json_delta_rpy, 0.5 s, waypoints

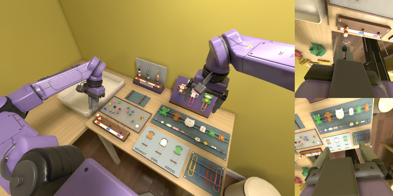R 488 39 286, 0 0 -100, 0 -100 0, 94. L 317 490 140, -42 0 -91, 2 -100 0, 12. Base. Camera 118 42 653, 57 36 -74, 53 -85 0

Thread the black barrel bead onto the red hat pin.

{"right": {"position": {"x": -0.3, "y": -0.1, "z": 0.2}}, "left": {"position": {"x": -0.6, "y": -0.9, "z": -43.3}, "rotation": {"roll": 0.0, "pitch": -0.1, "yaw": 0.0}, "grip": 0.09}, "base": {"forward": -0.1, "left": 0.0, "turn_left": 0.0}}
